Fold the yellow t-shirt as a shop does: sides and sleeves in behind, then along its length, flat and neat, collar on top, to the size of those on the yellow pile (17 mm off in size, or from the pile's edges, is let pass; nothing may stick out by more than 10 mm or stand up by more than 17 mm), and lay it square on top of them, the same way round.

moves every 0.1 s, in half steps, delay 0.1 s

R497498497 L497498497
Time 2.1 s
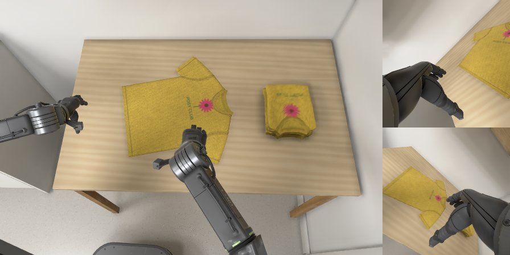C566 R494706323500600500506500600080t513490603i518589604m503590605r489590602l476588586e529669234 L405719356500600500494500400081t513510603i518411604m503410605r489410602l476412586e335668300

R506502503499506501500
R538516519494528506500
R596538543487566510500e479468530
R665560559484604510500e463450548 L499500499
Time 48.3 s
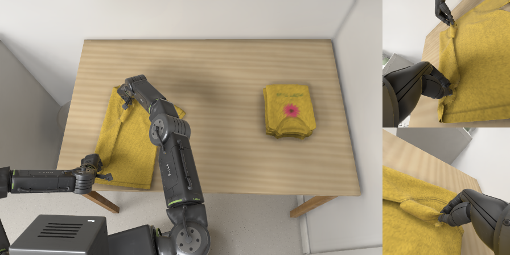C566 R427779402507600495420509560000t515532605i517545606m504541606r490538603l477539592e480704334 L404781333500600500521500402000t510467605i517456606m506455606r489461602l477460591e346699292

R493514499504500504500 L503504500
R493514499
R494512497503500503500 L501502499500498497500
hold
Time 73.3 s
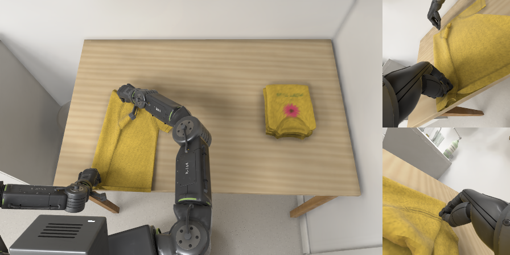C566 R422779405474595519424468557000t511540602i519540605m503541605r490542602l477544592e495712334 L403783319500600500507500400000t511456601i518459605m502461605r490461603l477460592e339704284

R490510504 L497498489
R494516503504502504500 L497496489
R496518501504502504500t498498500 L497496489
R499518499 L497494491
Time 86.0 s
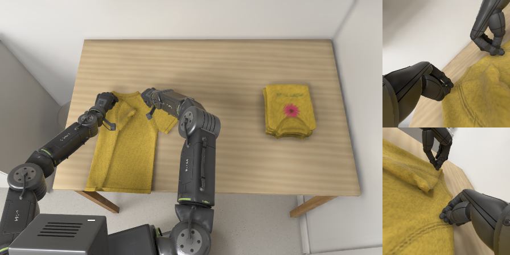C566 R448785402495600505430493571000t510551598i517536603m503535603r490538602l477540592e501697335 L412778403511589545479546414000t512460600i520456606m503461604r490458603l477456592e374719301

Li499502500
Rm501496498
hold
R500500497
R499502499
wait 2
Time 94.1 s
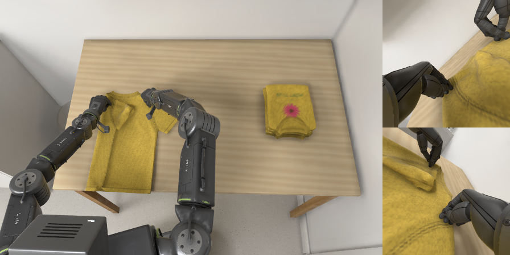C566 R448785402495600505430493571000t511551598i517535603m504533602r490538602l477540592e501698335 L404784403511588546480547414000t511454600i517462604m502461605r489462602l477461591e373725298

hold
hold
hold
hold
hold
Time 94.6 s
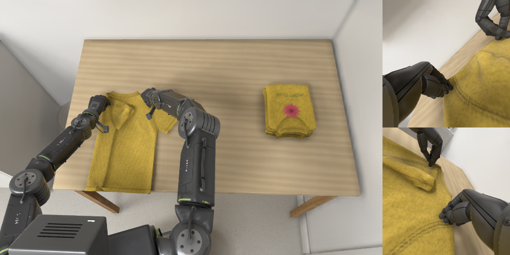C566 R448785402495600505430493571000t511551598i517535603m504533602r490538602l477540592e501698335 L404784403511588546480547414000t511453600i517462604m502461605r489462602l477461591e373725298

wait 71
L500500497
L500504497
L500506497
L499506499
L499506499
R500504497 L499504499
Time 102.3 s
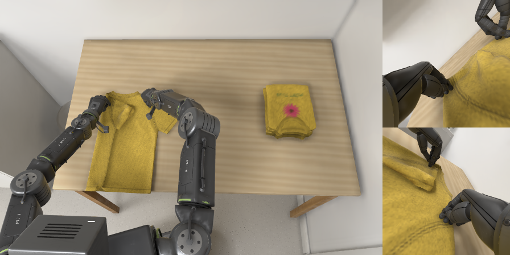C566 R448785402495600505430493571000t511551598i517535603m504534602r490538602l477540592e500698335 L404784403511588546480548414000t511453600i517462604m502462605r489462602l477461591e374726298

hold
L500502497
hold
hold
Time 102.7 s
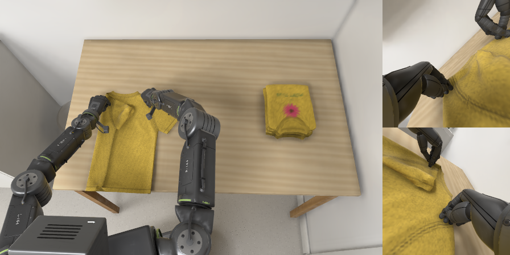C566 R448785402495600505430493571000t511551598i517535603m504534602r490538602l477540592e501698335 L404784403511588546480548414000t511453600i517462604m502461605r489462602l477461591e374726298

hold
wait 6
R497490497
R497482497499498499500
R494474494499496499500
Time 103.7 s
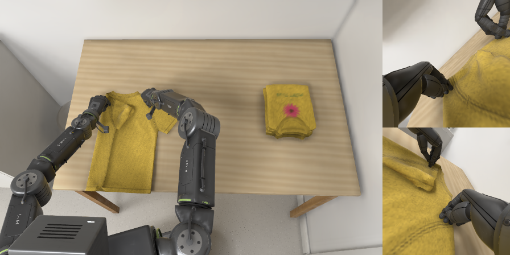C566 R447784402495600505430493571000t511551598i517536603m504534602r490538602l477540592e500697336 L404784403511588546480548414000t511453600i517462604m502462605r489462602l477461591e374726298

R493470493499494499500
R489472491499494499500 L500500497
R487478490497494497500
R480484489499492496500t503506497i499494496m500502500r500502500
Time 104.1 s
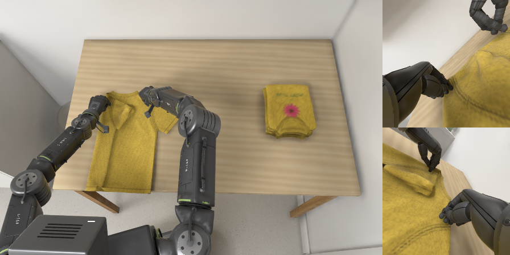C566 R446780401496600504428494569000t511551598i517536603m504534602r490538602l477540592e500693336 L404784403511588546480547414000t511453600i517462604m502462605r489462602l477461591e374726298

R472490486499490496500t502501501i500497498m499504501r500504500l500504500 L500502497
R459492481497488497500t501498503i501499498m499505501
R446494480497488497500t500491505i501502499m499507502
R438494477497486497500t500488506i500504500m499506503
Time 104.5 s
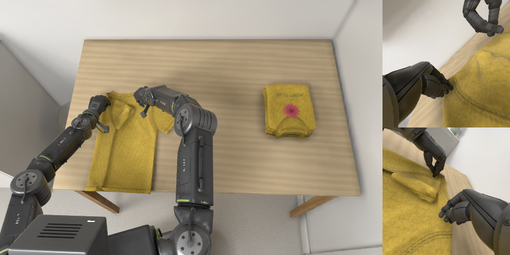C566 R440779398498600502423497564000t512550600i519537602m503537601r490542602l477544592e497692336 L404784403511588546480548414000t511453600i517462604m502462605r489462602l477461591e374726298

R434496475497486497500t499489504i500503500
R435496474497488497500t499488504i500503500m499505503
R439498476497488497500t498488504i501502500
R452496480t498491504i501501501
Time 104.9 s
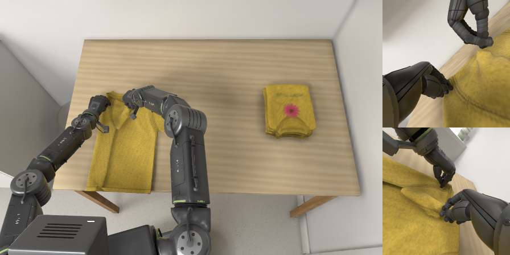C566 R429778395499600500419499558000t512549601i519539601m503537602r490542602l477544592e489692336 L404784403511588546480548414000t511453600i517462604m502462605r489462602l477461591e374726298

R465498484499492499500t499496502i500496499m500501502r500496500l500496500
R480502489t501508495i498490496m500497500
R492508491t503518487i497486494m501494498
R497514494t504518486i498486493
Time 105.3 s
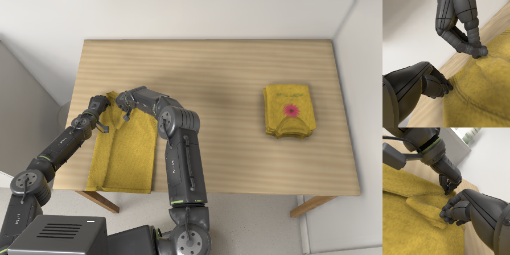C566 R425779393500600500417500556000t509550600i516537602m504534601r490538602l477540592e486693335 L404784403511588546480548414000t511453600i517462604m502462605r489462602l477461591e374726298

R501520496i500486493
R503524497t506517488
R504526496
R504522496i498487493
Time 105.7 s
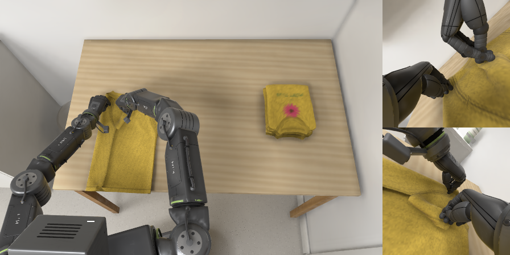C566 R425783392500600499417500555000t511551599i517535602m504534601r490538602l477540592e486696335 L404784403511588546480548414000t511453600i517462604m502462605r489462602l477461591e374726298

R504516496
R506510494
R506504494
R506502494
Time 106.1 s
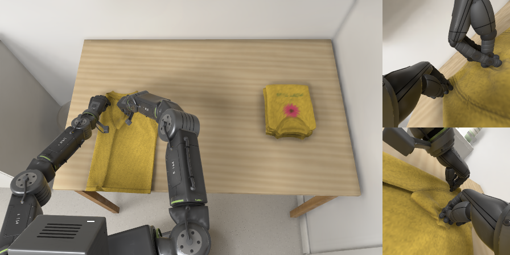C566 R426785392500600500417500556000t511551599i518536603m504534601r490538602l477540592e487697335 L404784403511588546480548414000t511453600i517462604m502462605r489462602l477461591e374726298

R509500494
R510500493
R510500493
R510502493
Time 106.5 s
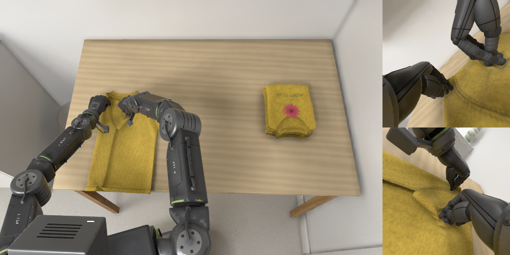C566 R427785391500600500417500556000t511551599i518536603m504534601r490538602l477540592e488696335 L404784403511588546480548414000t511453600i517462604m502462605r489462602l477461591e374726298

R511502492
R513500490
R514500492
R514500492
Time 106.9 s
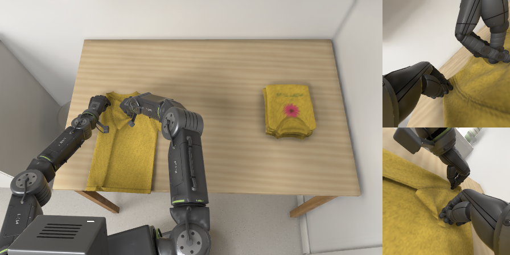C566 R429785390500600500417500556000t511551599i518536603m504534601r490538602l477540592e489695336 L404784403511588546480548414000t511453600i517462604m502462605r489462602l477461591e374726298

R514502492
hold
hold
hold
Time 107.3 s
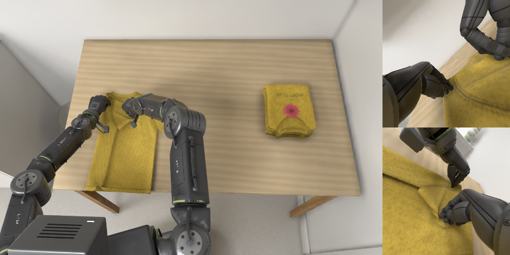C566 R431785389500600500417500556000t511551599i518536603m504534601r490538602l477540592e491694336 L404784403511588546480548414000t511453600i517462604m502462605r489462602l477461591e374726298

hold
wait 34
R501484499t505515490i498487493r500501500 L500484497497500500500t506481488i498514492m502509495r500499500l500499500
R503468497t504504496i499495497m500504501r499506501l499505501 L500468497496500501500t504492495i500504498m501502498r499494501l498494501
R503456497t502484503i501509501m499512503r499517502l499512501 L500458494493502501500t502512503i501490501m500487502r499487501l498486501
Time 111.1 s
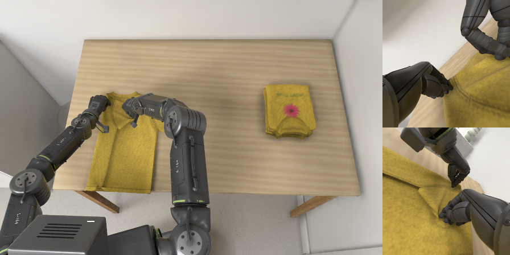C566 R431783389500600500417500556000t511550599i518537603m504534601r490540602l476541592e491692336 L404782404510588545480547414000t511453600i518462604m503461606r489460602l476459592e372723299

R504456496t502472506i500518502m499522505r500516500l500517500 L500456489493504501500t501526505i500482502m500481501r500485500l500482501
R507462496i500519502m499520505 L502458482491506503500t501525505m501484500r500485500l501487500
R511472497t501473507m499519506r501507499l501505499 L502464476491506503500t501525506i500486502m500489500r501490500
R520480497500496500500i501519506l501504499 L505468465489510503500i499492500m501496499l501496499
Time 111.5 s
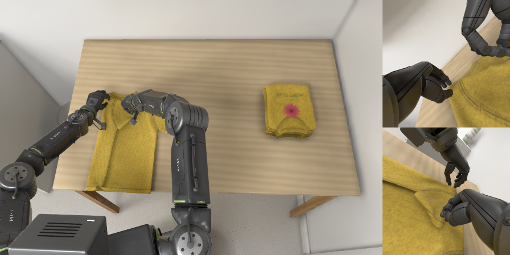C566 R432777389500600500417500556000t512548596i517538599m504536596r490556603l476557592e493686335 L404776401510590542477543413019t512476604i518445606m503443606r489443602l476442592e368713301

R528482500t500473507m499517508 L509470452489512503500
R537482500500492500500t499473507i502519507 L513470439487516504500
R542484497500492500500i502519508m498516509 L518472427487520504500
R548486500500490500500t498473507i503519509m498517509 L520474418486522506500
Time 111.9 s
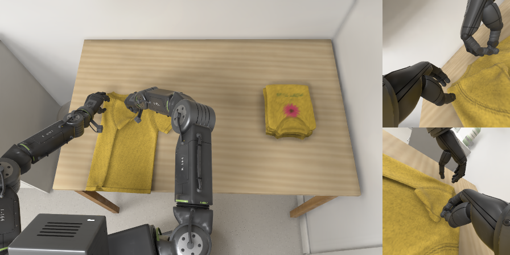C566 R438774389500600500415500552000t512547596i517537599m504536595r490558603l477560591e499685335 L406771393511593535469537412026t512480605i517441605m504442605r490441602l477439592e360702300

R552486499500490500500t498474506 L523476412486524506500
R554488500500490500500i504522508m497517509 L526478410486526506500
R555490499500490500500t497476506m497518510 L529480407486528506500
R555492499500488500500t497477505i504520506e554522492 L532482407486528506500e492432491
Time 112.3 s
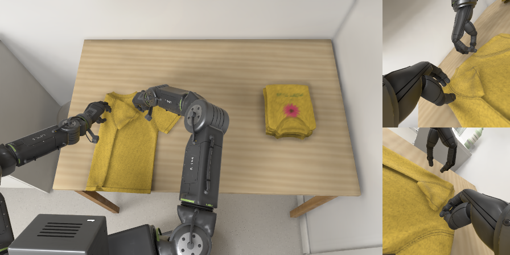C566 R446772390500600500412500547000t513537598i520551606m503541599r490559603l477560591e508686334 L410767378512596527456529415026t512480605i517441605m504442605r490441602l477439592e354692297

R552494499500488500500t496483503i501508502m497513506e550520490 L533486408487528504500
R550496499500490500500t499494501i500503500m499508502e544520490 L535490413489528506500
R544496499500490500500t501497502i499500499e538520490 L536492417489528506500
R540498497500492500500i498500498m499504501e535528493 L537496421489530506500
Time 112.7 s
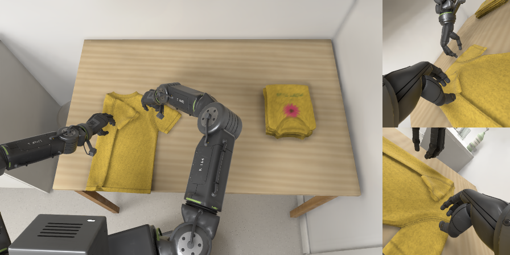C566 R455772390500600500409500542025t509520602i521559608m501556606r490559603l477560591e516688333 L415766363513597519443523421026t512480605i517441605m504442605r490441602l477439592e353683296

R537498497500492500500i498499499e535528490 L542498423491530506500
R535500496500492500500t501501501i498500499e530522490 L549500424493532507500
R535500496500490500500t501501501 L554502421493534507500
R533502496500490500500t501501501 L560504421493534507500
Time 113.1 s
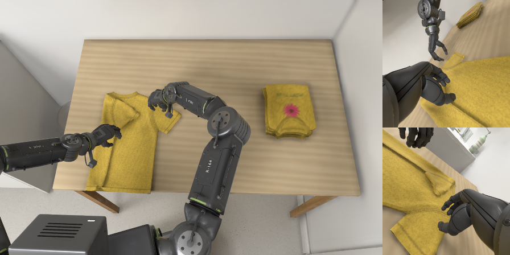C566 R461772390500600500407500537025t511520603i519558606m500557606r490559603l477560591e522692331 L423766351512599512429517432026t512480605i517441605m504442605r490441602l477439592e355678296

R533504496500490500500 L563508421493536507500
R531504497500492500500t501500500 L567510423493536507500
R531504497500492500500t501500500 L567510426493536507500
R528506497500492500500 L566510427494534508500
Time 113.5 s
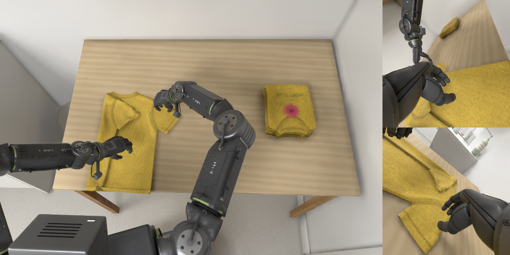C566 R466772390500600500405500532024t512521604i518558606m500557606r490559603l477560591e526694329 L433767338509599506416511447026t512480605i517441605m504442605r490441602l477439592e362675299

R527508496500492500500 L563512430496534507500
R524506496500492500500i499499499 L558512434496532507500
R521506496501494499500 L554512441496528507500
R518508496501494499500 L544514448497524506500
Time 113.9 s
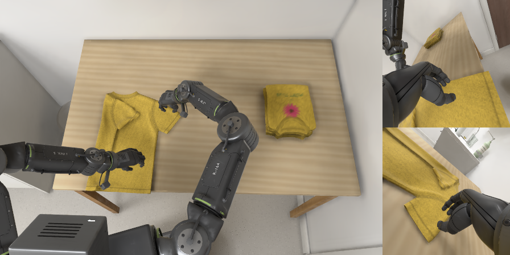C566 R471774389500600500404500528024t512521604i518557605m500557606r490559603l477560591e528696328 L443770327505600502407506463026t512480605i517441605m504442605r490441602l477439592e371673302

R516508496 L536514456497520506500
R513508499500496500500 L529516463497518503500
R511508497 L521516470497516503500
R510510496 L517518472497514503500
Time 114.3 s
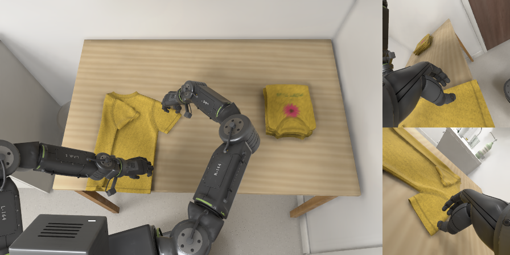C566 R473776389500600500403500525024t512521604i517557605m500557606r490559603l477560591e528698328 L449772321503600500404503474026t512480605i517441605m504442605r490441602l477439592e378673304

R510510496500498500500 L514520475500512503500
R509512497 L513522476500510503500
R506512497 L511524480500508503500
R503514497t501500501 L507526484500506503500
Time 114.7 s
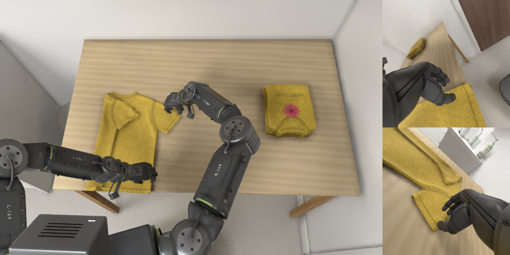C566 R475778389500600500403500525024t512521604i517557605m500557606r490559603l477560591e529699328 L451776317501600500402501480026t512480605i517441605m504442605r490441602l477439592e381676305

R501514496 L504526487500506503500
R500510497 L501518493
hold
L500502497
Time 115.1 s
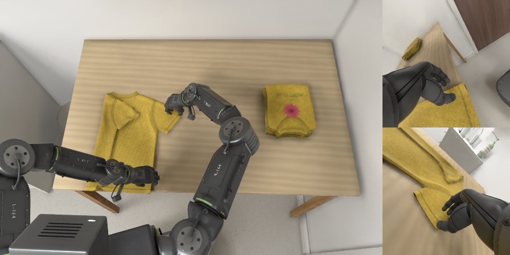C566 R475780389500600500403500524024t513521605i517557605m500557606r490559603l477560591e528701328 L452780316499600500402499482026t512480605i517441605m504442605r490441602l477439592e383678306

R500498497
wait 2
R499500499 L499502499
R497506497500498500500 L499508499500502500500
R496512499 L499512496
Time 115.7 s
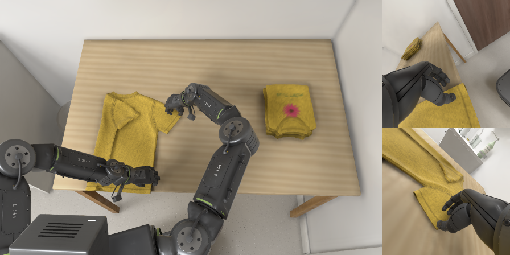C566 R475781389500600500403500524024t513521605i517557605m500557606r490559603l477560591e528701328 L452780316499600500402499483026t512480605i517441605m504442605r490441602l477439592e383679306

R494514497 L499516496501504499500
R494516497 L500518497501504499500
R494516497 L500520497501506499500
R494516497 L500518497
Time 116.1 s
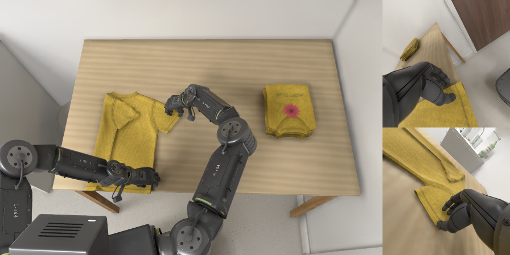C566 R475784389500600500403500524024t513521605i517557605m500557606r490559603l477560591e527703328 L452783316500600500401500485026t512480605i517441605m504442605r490441602l477439592e383682306

R494514497m500501500 L500518497500504500500
R496512499m501501500 L499514499500504500500
L499512499
R499508499i500501500m501502500 L497508500t501500500
